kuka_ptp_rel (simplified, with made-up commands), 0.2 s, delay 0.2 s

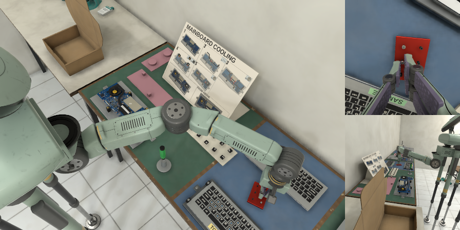R joints 18 98 97 55 79 89 81, 694 -479 34, 0 0 -100, -44 90 0, 5. Torso joints 617. Base. Camera 223 -519 974, 38 45 -81, 77 -64 0

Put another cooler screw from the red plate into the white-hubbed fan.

PTP_REL {A1 0.01, A2 0.23, A3 -0.12, A4 -0.05, A5 -0.11, A6 0.23, A7 0.02}
GRIP(2.3)
